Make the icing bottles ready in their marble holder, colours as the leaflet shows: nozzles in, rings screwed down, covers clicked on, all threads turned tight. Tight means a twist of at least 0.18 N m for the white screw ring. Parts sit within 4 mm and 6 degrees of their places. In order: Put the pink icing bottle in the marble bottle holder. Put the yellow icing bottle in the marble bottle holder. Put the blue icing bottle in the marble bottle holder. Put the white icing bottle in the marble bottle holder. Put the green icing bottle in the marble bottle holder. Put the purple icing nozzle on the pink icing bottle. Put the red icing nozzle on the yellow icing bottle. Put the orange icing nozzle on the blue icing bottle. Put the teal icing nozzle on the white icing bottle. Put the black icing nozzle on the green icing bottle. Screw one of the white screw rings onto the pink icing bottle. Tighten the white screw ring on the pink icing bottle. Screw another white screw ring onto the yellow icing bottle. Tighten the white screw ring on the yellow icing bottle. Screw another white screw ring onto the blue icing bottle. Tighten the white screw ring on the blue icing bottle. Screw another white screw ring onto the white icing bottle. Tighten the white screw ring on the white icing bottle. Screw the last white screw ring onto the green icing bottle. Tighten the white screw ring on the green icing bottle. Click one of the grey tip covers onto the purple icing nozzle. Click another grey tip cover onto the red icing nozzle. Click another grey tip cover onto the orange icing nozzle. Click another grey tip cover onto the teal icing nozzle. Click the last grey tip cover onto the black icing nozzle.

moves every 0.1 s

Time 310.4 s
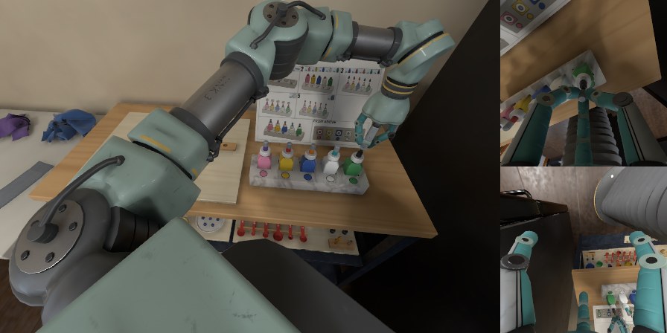C549 R597570246500600500424500565142t500418647i571541647m429541647e611495179 L577595352500600500599500489007t500511645i512493646m491495645e507530342 E541549

L499507499i470518476
L499507500
L498507500
L498507500
L498507499
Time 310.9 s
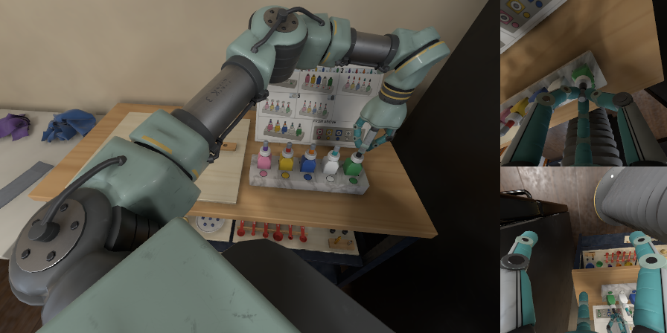C549 R597570246500600500424500565142t500418647i571541647m429541647e611495179 L577598352500600500599500490007t500510645i512493646m491495645e507531343 E541549

L498507499
L498507499
L498507500
L498507500
L498509500
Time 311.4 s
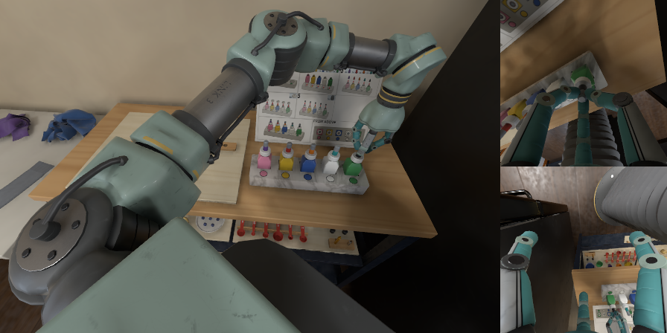C549 R597570246500600500424500565142t500418647i571541647m429541647e611495179 L578600352500600500599500489007t500510645i512492646m491495645e508533343 E541549

L498511500t500481488i470518475m529512478
L498513500
L498511500
L499499501500500500500t500479487i471518477m527516478
L498499501
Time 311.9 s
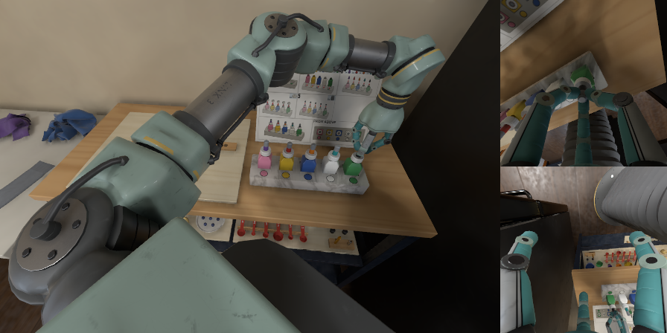C549 R597570246500600500424500565142t500418647i571541647m429541647e611495180 L578601353501600501599500489007t500511645i512493646m491496645e508533344 E541549

hold
L498500500
hold
hold
L497500499499500500500t500481488i474516481m526512481
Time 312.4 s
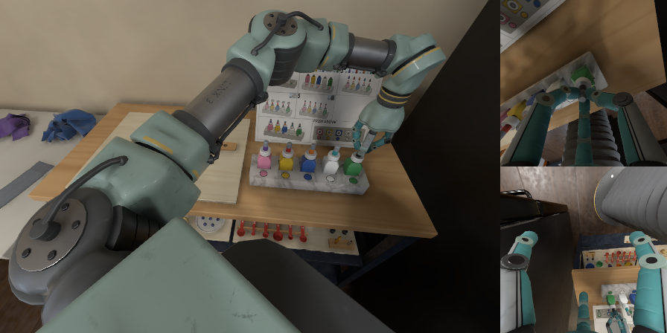C549 R597570246500600500424500565142t500418647i571541647m429541647e611495179 L578600352501600501599500489007t500511645i511493646m491496645e507533343 E541549

Lt500491495i487508493m513506493
L498499499t500501500i500500501m500500501
L498496500t500502500i501499500m499499500
L498485500t500502500i502499500m498499500
L498471499t500503499i503498499m497498499
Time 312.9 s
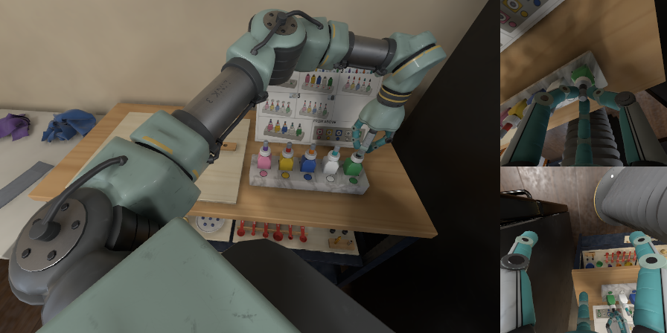C549 R597570246500600500424500565142t500418647i571541647m429541647e611495179 L577599352500600500599500489013t500514646i514491646m488495646e507533343 E541549

L498454493500500500500t500510500i509495500m490494500
L497444485t500520501i516491500m482489500
L495448470m483489501
L494459457m489492501
L493472453
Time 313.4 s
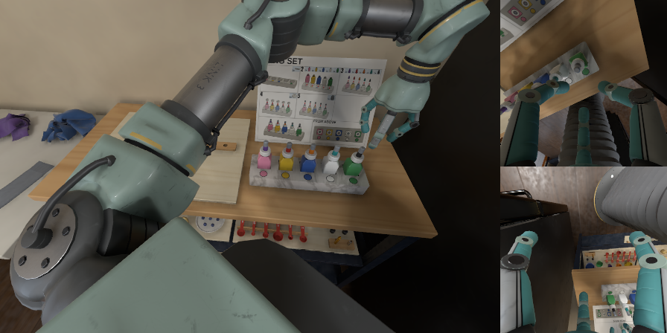C549 R597570246500600500424500565142t500418647i571541647m429541647e611495179 L577582344500600500599500489051t500534646i529483646m471484646e506522340 E541549

L493481458
L495488471
hold
L497497493
hold
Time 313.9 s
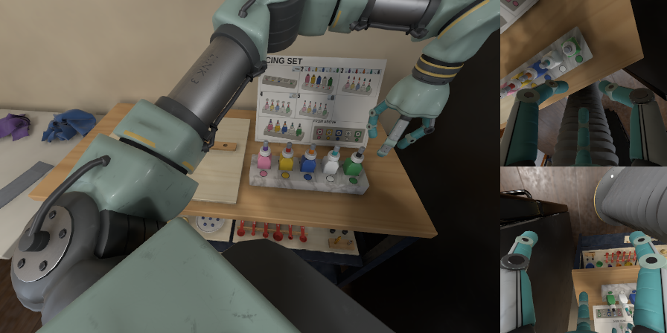C549 R597570246500600500424500565142t500418647i571541647m429541647e611495179 L576578335500600500599500489053t500534646i530482646m470483647e505517339 E541549

hold
hold
hold
hold
hold
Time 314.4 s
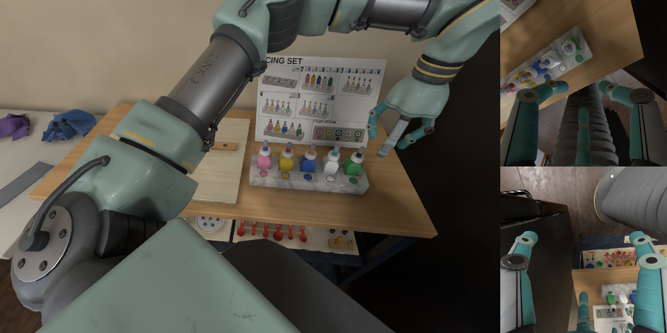C549 R597570246500600500424500565142t500418647i571541647m429541647e611495179 L575578335500600500599500489053t500534646i530482646m470483647e505517339 E541549

hold
hold
hold
hold
hold
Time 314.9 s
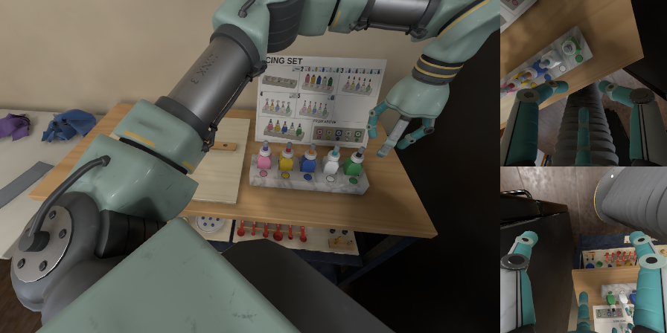C549 R597570246500600500424500565142t500418647i571541647m429541647e611495179 L575578335500600500599500489053t500534646i530482646m470483647e505517339 E541549

done
